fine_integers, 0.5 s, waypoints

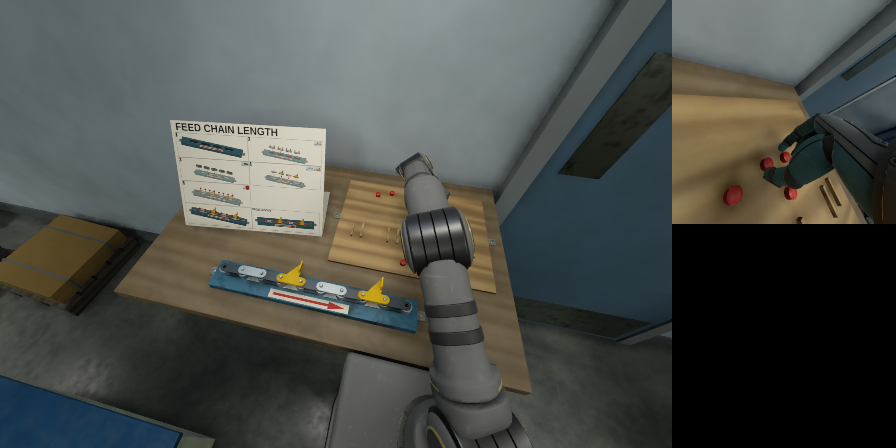R 626 22 900, 0 0 -100, 50 -87 0, 17, tips 13 19 105, 13 59 105, 5 37 63. Base. Head 13 50. Camera 15 177 1503, 62 14 -77, 23 -97 0
62555,2158,90043,-30342,-8140,-74,1666,1279,1866,10474,1298,5930,10544,505,3655,6289,0,0,0,2287,8772

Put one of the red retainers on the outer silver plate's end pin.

62370,2368,88197,-30350,-8118,-69,962,1279,2466,10474,1298,5430,10544,497,3656,6300,0,-1,0,2287,8772
